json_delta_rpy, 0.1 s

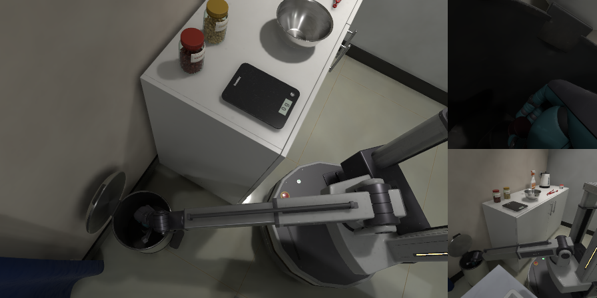R 874 -226 222, 5 16 -98, 59 -80 -10, 22, tips 16 30 122, 21 68 122, 3 68 124, -12 64 119, -28 65 108. Camera 743 -2 1596, -22 -33 -92, -95 28 13

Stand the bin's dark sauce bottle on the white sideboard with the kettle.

{"arm": {"position": {"x": -0.1, "y": -0.8, "z": 11.9}, "rotation": {"roll": -0.1, "pitch": 0.1, "yaw": 0.0}, "grip": 0.08, "thumb": {"thumb_x": 0.0, "thumb_y": 3.2, "thumb_z": -3.1}, "index": {"index_x": 0.3, "index_y": -3.0, "index_z": -1.6}, "middle": {"middle_x": 0.0, "middle_y": -2.1, "middle_z": -1.5}}}
